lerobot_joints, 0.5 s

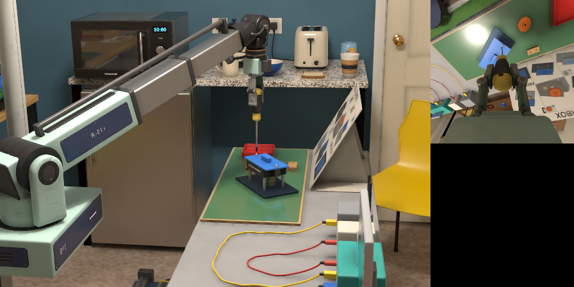R joints -56 106 196 195 0 -105 76, 504 685 276, 0 1 -100, 33 94 1, 32. Torso joints 580. Base. Camera 763 -1479 779, -17 94 -28, 98 17 -2
{"j1.pos": -56.4, "j2.pos": 106.0, "j3.pos": 195.6, "j4.pos": 195.5, "j5.pos": 0.2, "j6.pos": -105.2, "j7.pos": 76.0, "grip.pos": 33, "t1.pos": 579.7, "forward.pos": 0.0, "left.pos": 0.0, "turn_left.pos": 0.0}

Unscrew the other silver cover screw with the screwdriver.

{"j1.pos": -56.5, "j2.pos": 105.1, "j3.pos": 194.7, "j4.pos": 194.5, "j5.pos": -0.2, "j6.pos": -104.5, "j7.pos": 115.1, "grip.pos": 0, "t1.pos": 579.8, "forward.pos": 0.0, "left.pos": 0.1, "turn_left.pos": 0.0}
